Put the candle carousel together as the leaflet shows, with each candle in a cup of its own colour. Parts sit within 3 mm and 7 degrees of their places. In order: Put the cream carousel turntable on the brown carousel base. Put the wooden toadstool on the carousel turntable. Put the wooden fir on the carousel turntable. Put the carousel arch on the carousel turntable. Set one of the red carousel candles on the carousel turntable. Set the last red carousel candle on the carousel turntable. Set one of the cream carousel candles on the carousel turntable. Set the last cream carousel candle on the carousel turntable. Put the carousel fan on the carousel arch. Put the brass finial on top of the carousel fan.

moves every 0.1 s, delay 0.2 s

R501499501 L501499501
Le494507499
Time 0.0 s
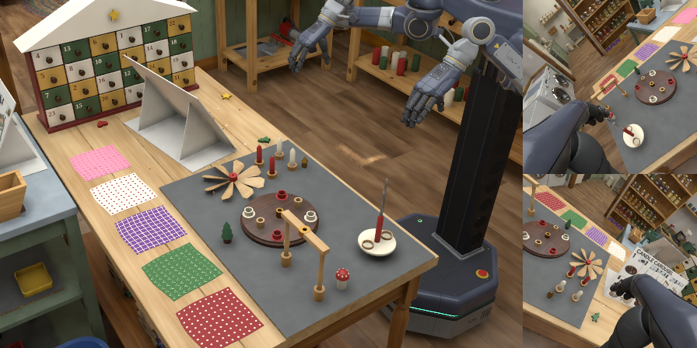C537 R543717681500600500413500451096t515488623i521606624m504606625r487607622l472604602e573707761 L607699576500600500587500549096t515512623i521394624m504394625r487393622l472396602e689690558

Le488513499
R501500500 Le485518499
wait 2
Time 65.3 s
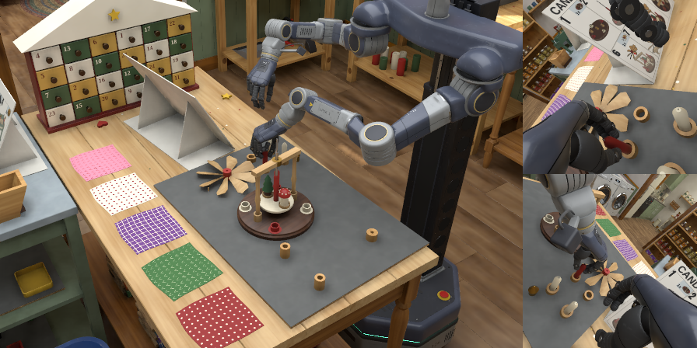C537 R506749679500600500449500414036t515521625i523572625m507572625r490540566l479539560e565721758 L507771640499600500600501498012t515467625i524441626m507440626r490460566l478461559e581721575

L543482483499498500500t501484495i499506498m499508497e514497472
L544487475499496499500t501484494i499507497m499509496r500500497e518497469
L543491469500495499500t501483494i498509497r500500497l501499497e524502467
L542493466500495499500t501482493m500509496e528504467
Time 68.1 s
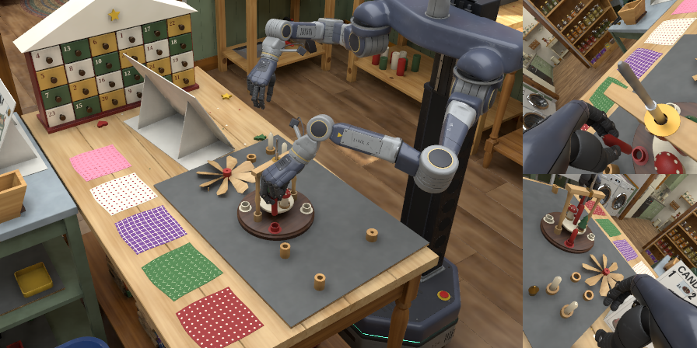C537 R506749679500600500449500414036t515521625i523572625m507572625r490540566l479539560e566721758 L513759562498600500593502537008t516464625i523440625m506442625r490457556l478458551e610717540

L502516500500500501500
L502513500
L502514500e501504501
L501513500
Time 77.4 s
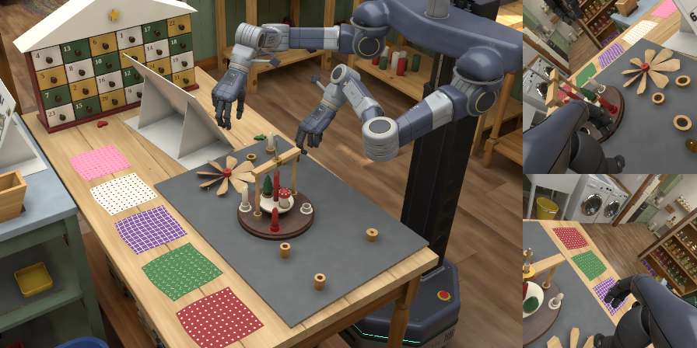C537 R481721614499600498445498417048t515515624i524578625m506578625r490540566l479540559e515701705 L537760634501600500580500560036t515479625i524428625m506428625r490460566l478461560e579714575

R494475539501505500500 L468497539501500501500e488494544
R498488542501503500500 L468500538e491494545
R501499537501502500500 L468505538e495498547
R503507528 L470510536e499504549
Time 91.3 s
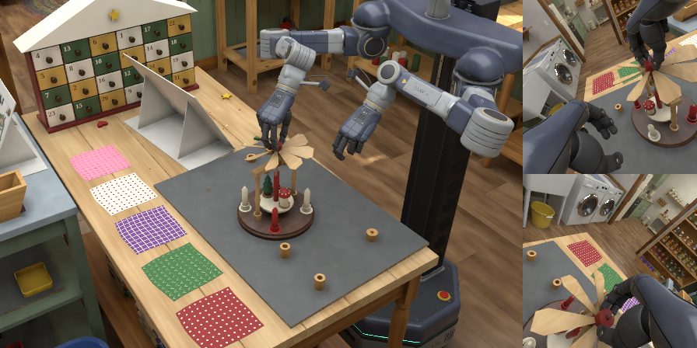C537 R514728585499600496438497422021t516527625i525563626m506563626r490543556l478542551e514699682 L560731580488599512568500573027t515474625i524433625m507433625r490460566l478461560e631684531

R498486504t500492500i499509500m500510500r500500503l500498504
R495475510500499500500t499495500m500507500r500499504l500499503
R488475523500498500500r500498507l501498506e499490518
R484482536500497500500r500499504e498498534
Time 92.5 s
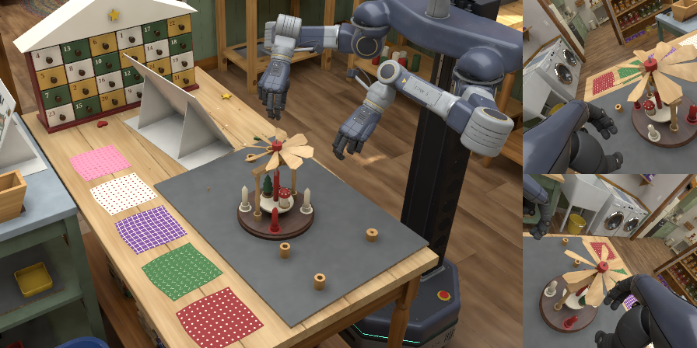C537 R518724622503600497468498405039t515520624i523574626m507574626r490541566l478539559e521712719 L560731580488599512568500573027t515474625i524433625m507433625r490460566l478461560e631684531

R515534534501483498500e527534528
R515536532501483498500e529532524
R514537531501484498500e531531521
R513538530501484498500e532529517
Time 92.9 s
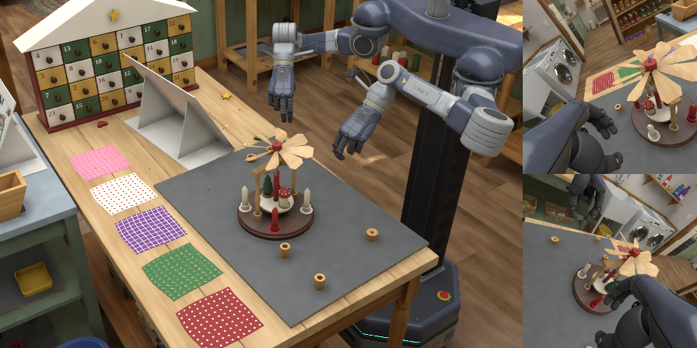C537 R525738638506600499494499400039t515520624i523574626m507574626r490540566l478539559e534727732 L560731580488599512568500573027t515474625i524433625m507433625r490460566l478461560e631684531

R512539527500486499500e533527513
R511542523500488499500e532525510
R508544517501490499500e529522506
R505544512501493500500e526519502
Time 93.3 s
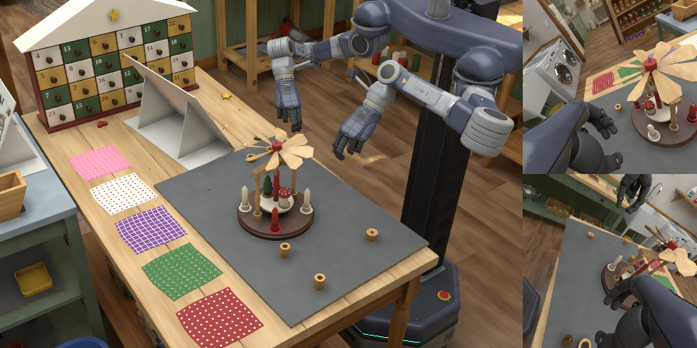C537 R530756650508600500517499401039t515520624i523574626m507574626r490540566l478539559e549740739 L560731580488599512568500573027t515474625i524433625m507433625r490460566l478461560e631684531

R504538506e520515501
R502528502
R501514501
R501504500
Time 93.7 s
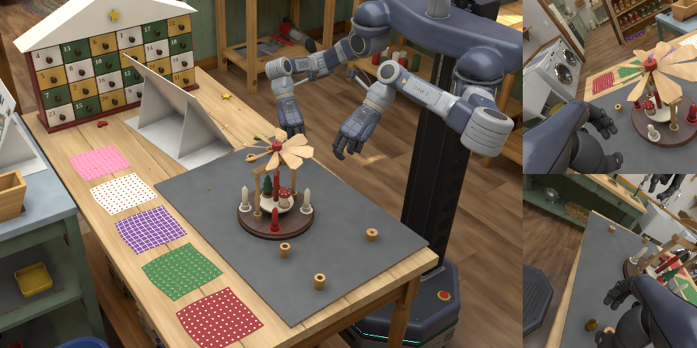C537 R532775655509600502525500403039t515520624i523574626m507574626r490540566l478539559e559747739 L560732580488599512568500573027t515474625i524433625m507433625r490460566l478461560e631684531

hold
hold
R501510500t500505500i500495500m500495500
R501521500i500494500m500494500
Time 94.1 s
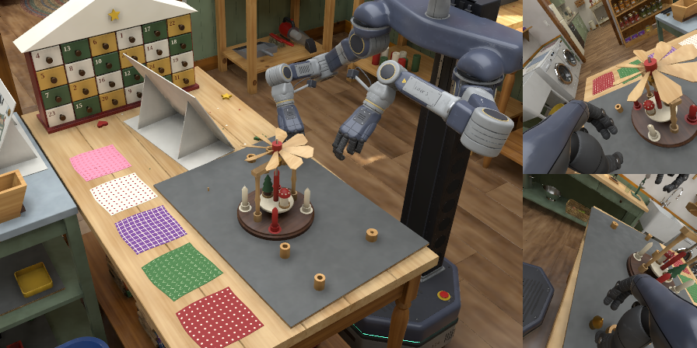C537 R532777655509600502525500403039t515520624i523574626m507574626r490540566l478539559e559748739 L560731580488599512568500573027t515474625i524433625m507433625r490460566l478461560e631684531

R501524500t500505500i500494500m500494500
R501521500t500505500i500494500m500494500
R501512500t500504500i500494500m500494500
Rt500504500i500494500m500494500
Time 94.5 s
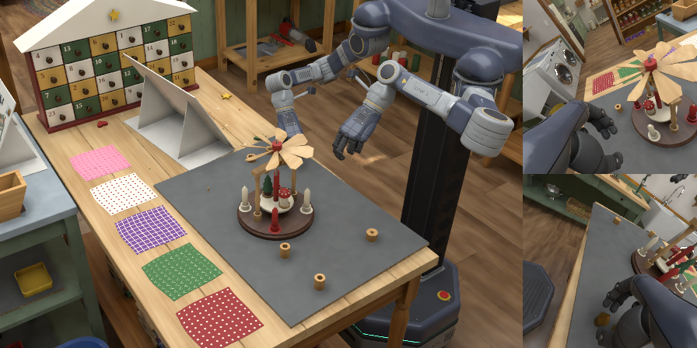C537 R532786655509600502525500403028t515525624i523568626m506568626r490540566l478539559e564751738 L560731580488599512568500573027t515474625i524433625m507433625r490460566l478461560e631684531

Rt500505500i500494500m500494500
Rt500505500i500494500m500494500
Rt500505500i500493500m500494500
Rt500503500i500493500m500494500
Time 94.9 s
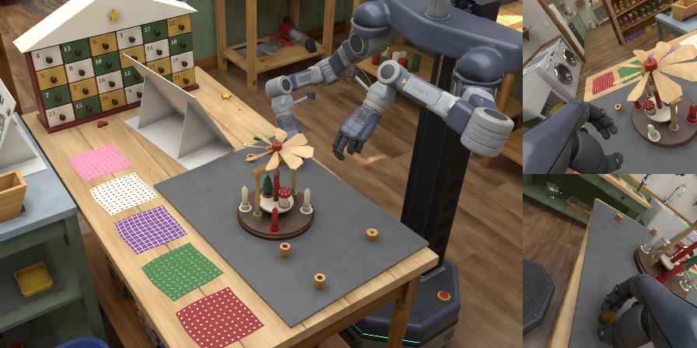C537 R532788655509600502525500403016t515530625i523561626m506560626r490540566l478539559e564752738 L560731580488599512568500573027t515474625i524433625m507433625r490460566l478461560e631684531

Rt500505499i500497499m500498499
R501497501t501512496i499495497m499496497r500500498l501500499
R501484500t502519493i498493496m499494495r500500497l501500497
R500469499m499492496
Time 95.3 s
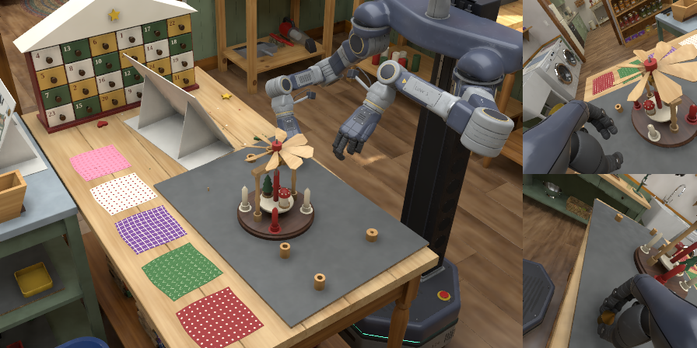C537 R532787655508600502525500403012t515531625i524557626m507557626r490540566l478539559e564752738 L560731580488599512568500573027t515474625i524433625m507433625r490460566l478461560e631684531

R500458496500501500500t501517494i498490496m500491496r500500497e477484501
R499453491500503500500t501516495r500500497l500500498e471481499
R497452486500504500500i498489496l501500498e467480494
R496453482500506500500r500500497l500501498e464478490
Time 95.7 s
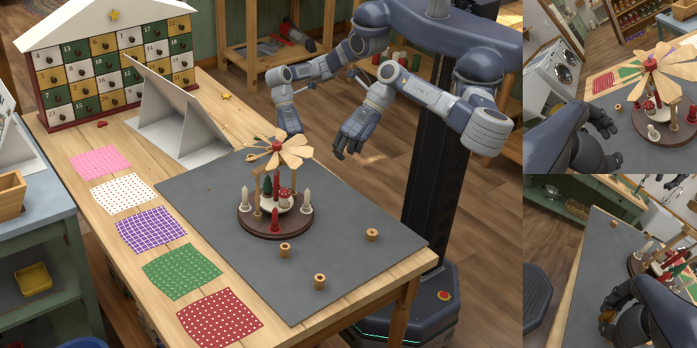C537 R532773653508600502523500403009t515534624i524558626m506557625r490540563l479539556e555745738 L560731580488599511568500573027t515474625i524433625m507433625r490460566l478461560e631684531

R495455478500507500500r500500497l500501498e463476487
R494457475500508500500e463474483
R494458473500509500500i498491497r500501497l500501498e464470480
R494459472499509500500e467469478
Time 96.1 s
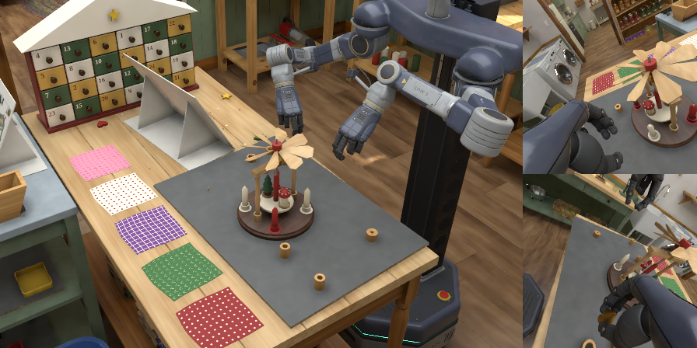C537 R529752645508600502514500401009t515533624i524557625m507557625r490540559l479540553e538735733 L560731580488599511568500573027t515474625i524433625m507433625r490460566l478461560e631684531

R493459471499509500500
R492460471500509500500r499501499l500501499
R492463468500509500500
R492467464500510500500
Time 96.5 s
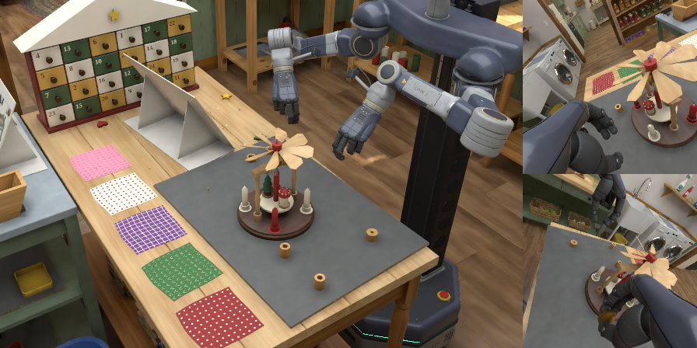C537 R526734632509600500500500400009t515533624i525557626m507557625r490541557l478541552e524720722 L560731580488599511568500573027t515474625i524433625m507433625r490460566l478461560e631684531

R491471461499510500500r500502499e483468466
R489475459499509500500e487470466
R489479457500508501500
R489484455500508501500
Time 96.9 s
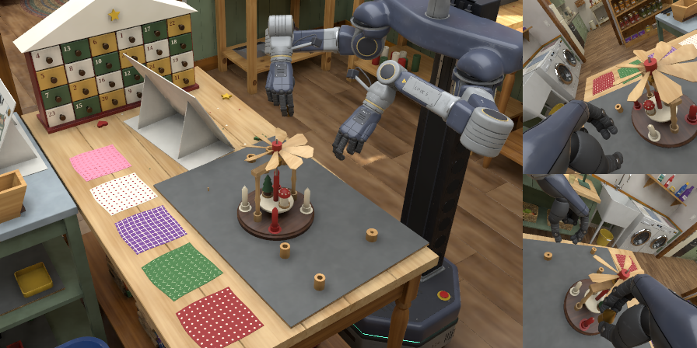C537 R522721617509600499487500401009t515533624i525557626m507557625r490542556l478542551e517709711 L560731580488599511568500573027t515474625i524433625m507433625r490460566l478461560e631684531

R491494454499507500500
R492503456499505501500
R494508464
R497510474e501500478
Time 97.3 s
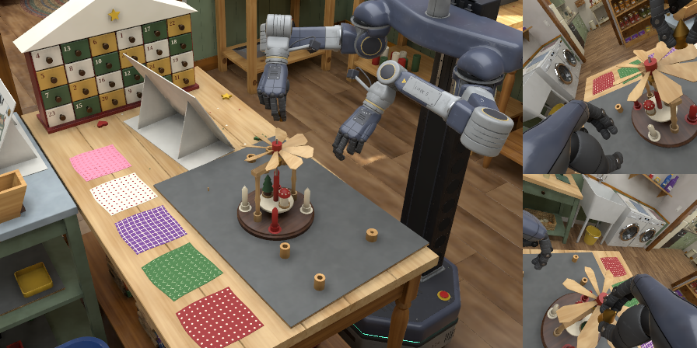C537 R516715594509600498475501403009t515533624i525557626m507557625r490543556l478542551e514699688 L560732580488599512568500573027t515474625i524433625m507433625r490460566l478461560e631684531

R499508488e500501490
R500503498e500501498
hold
hold
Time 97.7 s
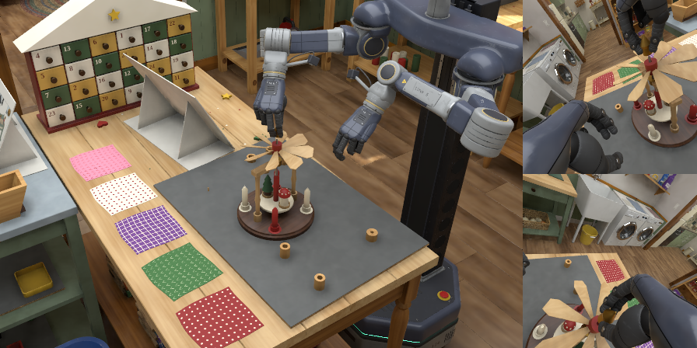C537 R514718584508600498474500403009t515533624i525557626m507557625r490543556l478542551e514698683 L560732580488599512568500573027t515474625i524433625m507433625r490460566l478461560e631684531

hold
hold
R500500501499501501500
R500500502498501502500
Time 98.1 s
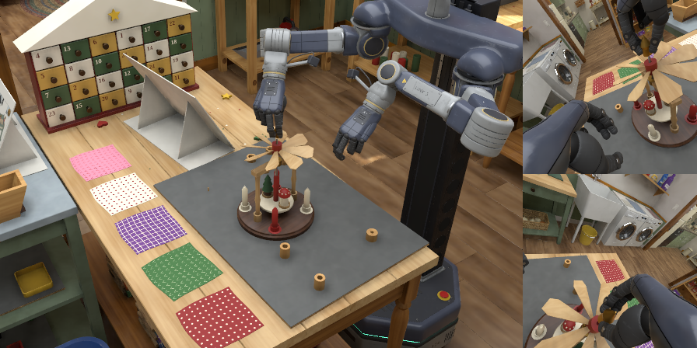C537 R514718585508600498474500403009t515533624i525557626m507557625r490543556l478542551e514699683 L560731580488599512568500573027t515474625i524433625m507433625r490460566l478461560e631684531

R500501502498500502500
R500501502499500502500
R500503501499500502500
R500506501499501502500i497490496
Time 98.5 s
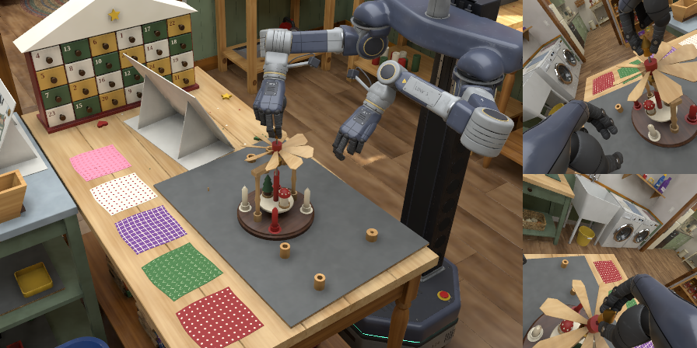C537 R513719585505600495473497404009t515533624i525557626m507557625r490543556l478542551e514700684 L560731580488599512568500573027t515474625i524433625m507433625r490460566l478461560e631684531

R500511501
R501513501
R501508501
hold
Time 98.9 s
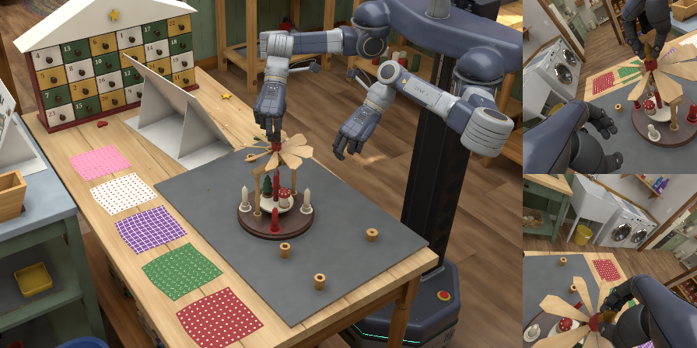C537 R513724585504600495472496404009t515533624i524557625m507557625r490543556l478542551e514703686 L560731580488599512568500573027t515474625i524433625m507433625r490460566l478461560e631684531

R501500501
hold
Rt501513496i498493498m499494498
Rt500505499i499497499m500498499
R500499501t500499500i500501500m500501500
Rt500498500i500502500m501502500
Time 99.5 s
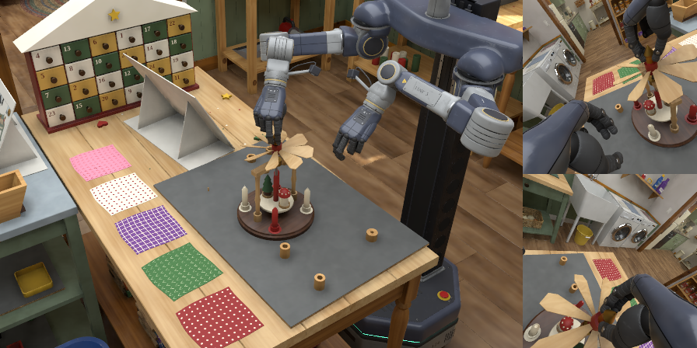C537 R513724585504600495472496404009t515533624i524558626m506557625r490543556l478542551e514703686 L560731580488599512568500573027t515474625i524433625m507433625r490460566l478461560e631684531

Rt500497500i500503500m500503500
Rt500496500i500504500m500504500
R501497501t500491500i500510500m500511500r500498504l501498503
R501487501t500494500m500509500l500499503
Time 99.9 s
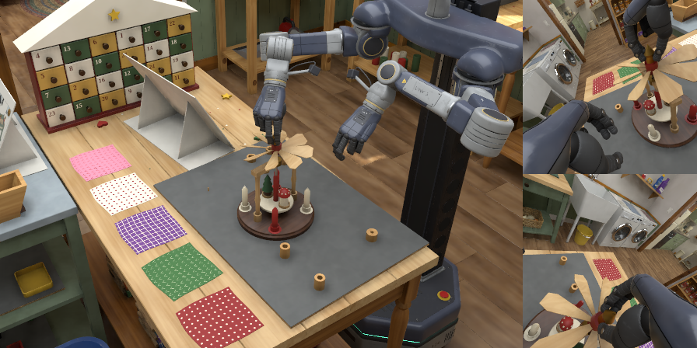C537 R513724585504600495472496404015t515530624i524560626m507560626r490543556l478542551e514703686 L560731580488599512568500573027t515474625i524433625m507433625r490460566l478461560e631684531

R501475501t500497500r500498507l501498505
R501468501r500500504l500499503e500480495 Le500501500
R500467502500499498500r500500504e501479495
R492471507500499494500r500500502l500500502
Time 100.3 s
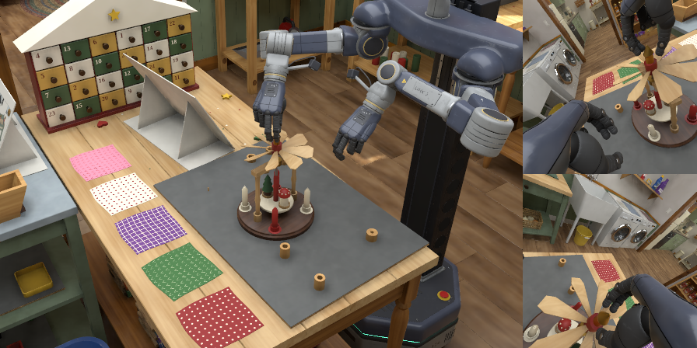C537 R513717585504600495472496404031t515524625i524569626m507569626r490541561l478540555e514697684 L560731580488599512568500573027t515474625i524433625m507433625r490460566l478461560e631684531

R483479511500500490500r500500502
R473495511501500491500r500500502
R468509509501500495500l500500502
R472514506500500498500r500499501
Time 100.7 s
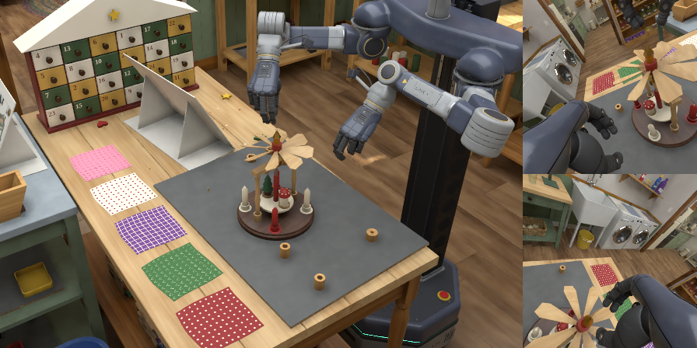C537 R508706588514599495472499404031t515524625i524570626m507569626r490541564l478540558e514694684 L560731580488599512568500573027t515474625i524433625m507433625r490460566l478461560e631684531

R480511504
R490505502
R498501501l501499500
hold
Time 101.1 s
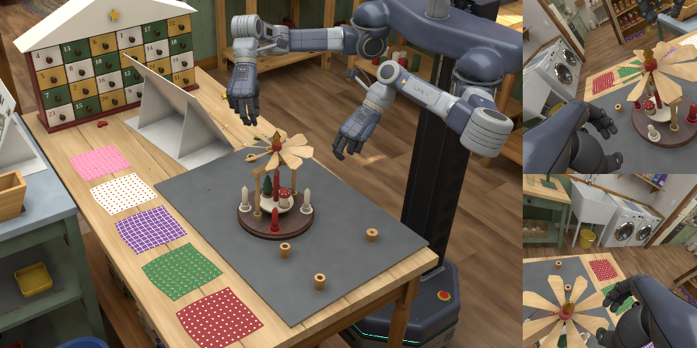C537 R496711590517598495473500404031t515524625i524570626m507569626r490540566l478540559e514697684 L560732580488599512568500573027t515474625i524433625m507433625r490460566l478461560e631684531

hold
hold
hold
hold
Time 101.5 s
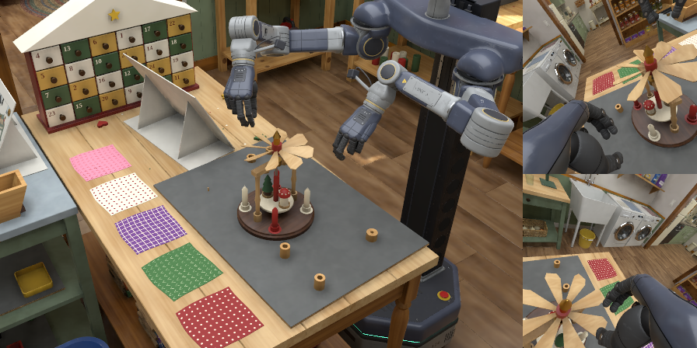C537 R496711590517598495473500404031t515524625i524570626m507569626r490540566l479539559e514697684 L560731580488599512568500573027t515474625i524433625m507433625r490460566l478461560e631684531

hold
hold
hold
hold
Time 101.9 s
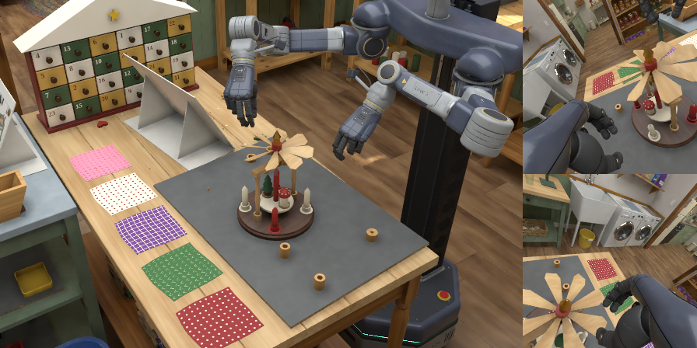C537 R496711590517598495473500404031t515524625i524570626m507569626r490540566l479539559e514697684 L560731580488599512568500573027t515474625i524433625m507433625r490460566l478461560e631684531

hold
hold
hold
hold
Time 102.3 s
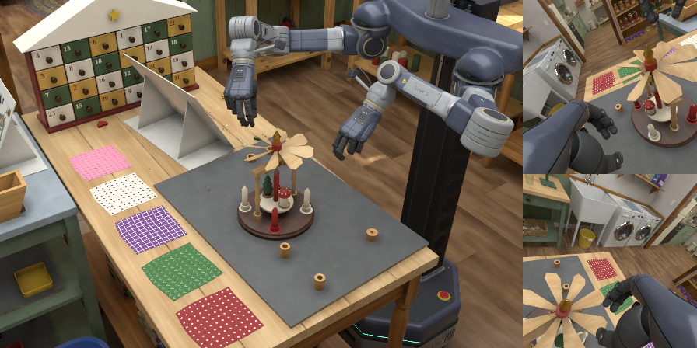C537 R496711590517598495473500404031t515524625i524570626m507569626r490540566l479539559e514697684 L560731580488599512568500573027t515474625i524433625m507433625r490460566l478461560e631684531

done
